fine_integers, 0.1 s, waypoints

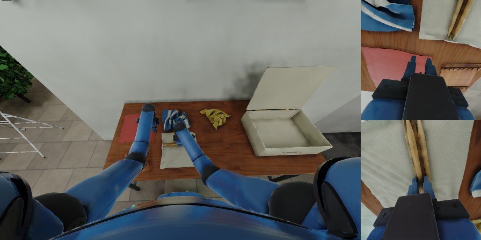R 505 -16 29, 0 0 -100, 100 1 0, 17. L 602 169 102, 0 0 -100, -100 0 0, 27. Base. Camera 104 -3 874, 60 -2 -80, -4 -100 0
50482,-1579,2878,-22100,-22302,-78,1688,60164,16924,10191,-22184,22240,-105,2691,0,0,0

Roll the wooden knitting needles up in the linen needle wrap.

50798,-1879,4921,-22103,-22305,-83,1688,60143,15651,9747,-22226,22133,-111,2691,3,-1,0
